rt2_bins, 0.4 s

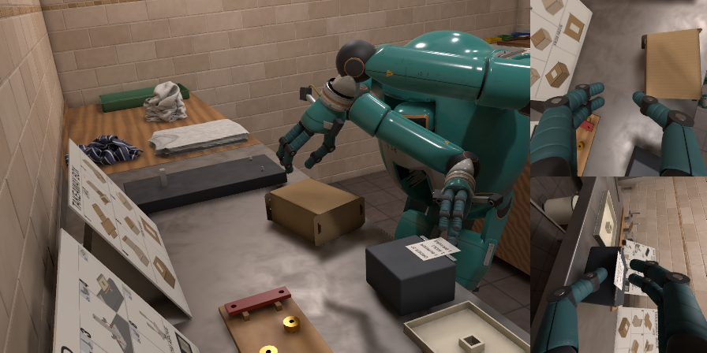R 432 334 83, 86 47 -20, 17 10 98, 30, tips 0 -25 145, 12 23 146, -12 21 146. L 579 87 210, 21 -50 -84, -97 2 -25, 39, tips 0 28 145, 12 -28 146, -12 -28 147. Base. Camera 1151 813 542, -52 -77 -36, -81 59 -10

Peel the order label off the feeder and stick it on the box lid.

0 141 132 126 128 128 128 220 128 132 128 128 124 128 128 123 128 128 128 128 128 127 128 176 128 128 128 128 128 128 128 128 128 128 128 128
